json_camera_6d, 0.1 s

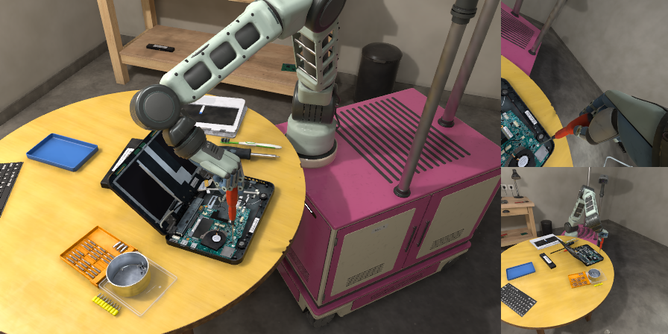R -45 45 825, 9 81 58, 98 3 -19, 2, tips 14 33 104, 16 62 108, 4 34 53, -8 32 49, -18 32 45. Camera 1523, 0 -75 -66
{"arm": {"position": [-0.045, 0.045, 0.825], "rotation": [0.174, -0.584, 0.793, 0.981, 0.030, -0.193], "gripper": 0.002, "thumb": [0.014, 0.033, 0.104], "index": [0.016, 0.062, 0.108], "middle": [0.004, 0.034, 0.053], "ring": [-0.008, 0.032, 0.049], "little": [-0.018, 0.032, 0.045]}}

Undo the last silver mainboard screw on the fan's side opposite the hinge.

{"arm": {"position": [-0.045, 0.039, 0.820], "rotation": [0.204, -0.581, 0.788, 0.975, 0.050, -0.216], "gripper": 0.000, "thumb": [0.015, 0.045, 0.099], "index": [0.016, 0.050, 0.106], "middle": [0.005, 0.034, 0.054], "ring": [-0.008, 0.032, 0.050], "little": [-0.017, 0.032, 0.045]}}
